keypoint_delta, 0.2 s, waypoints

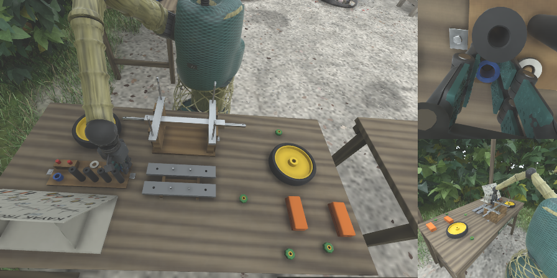R -290 735 364, 0 100 0, -98 0 20, 23. Base. Camera 768, 6 82 57, 100 -8 0

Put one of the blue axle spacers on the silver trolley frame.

R500486500491501503510501498 B500500500
